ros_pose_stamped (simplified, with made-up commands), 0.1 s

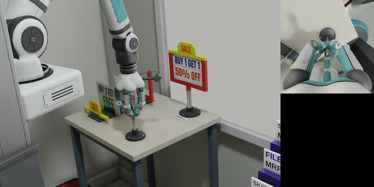R 458 -4 100, 1 0 -100, -97 26 -1, 13, tips 0 -13 147, 14 -4 148, 9 13 147, -8 12 148, -13 -4 147. Base. Camera -573 -978 707, 69 63 -36, 64 -76 -9
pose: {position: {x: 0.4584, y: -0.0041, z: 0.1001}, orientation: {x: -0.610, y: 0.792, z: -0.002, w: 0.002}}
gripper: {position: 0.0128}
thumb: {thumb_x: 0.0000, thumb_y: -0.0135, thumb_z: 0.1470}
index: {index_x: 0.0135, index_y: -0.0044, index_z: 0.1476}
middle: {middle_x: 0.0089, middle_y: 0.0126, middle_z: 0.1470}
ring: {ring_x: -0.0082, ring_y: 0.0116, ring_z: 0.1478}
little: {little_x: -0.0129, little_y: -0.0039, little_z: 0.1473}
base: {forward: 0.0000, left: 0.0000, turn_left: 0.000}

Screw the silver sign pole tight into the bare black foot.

pose: {position: {x: 0.4584, y: -0.0042, z: 0.0992}, orientation: {x: -0.438, y: 0.899, z: -0.002, w: 0.001}}
gripper: {position: 0.0000}
thumb: {thumb_x: 0.0000, thumb_y: -0.0018, thumb_z: 0.1393}
index: {index_x: -0.0062, index_y: 0.0020, index_z: 0.1350}
middle: {middle_x: -0.0027, middle_y: -0.0039, middle_z: 0.1359}
ring: {ring_x: 0.0029, ring_y: -0.0050, ring_z: 0.1347}
little: {little_x: 0.0048, little_y: 0.0012, little_z: 0.1352}
